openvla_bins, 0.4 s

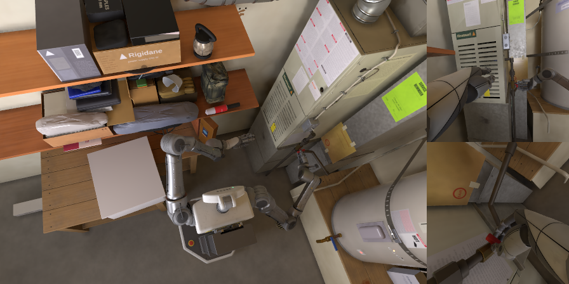R 633 71 1790, -14 -88 45, 45 34 82, 11, tips 17 41 133, 25 70 135, 6 68 135, -11 67 130. L 201 53 1632, 61 48 63, -70 70 14, 39, tips 30 -104 101, 28 -152 108, 4 -166 110, -19 -156 105. Camera 2460, 9 -37 -92

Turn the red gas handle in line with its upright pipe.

128 128 129 143 181 109 0 128 128 128 128 128 128 128 128 128 128 128 128 128 128 128 128 128 128 94 128 128 128 128 128 128 128 128 128 128 128 128
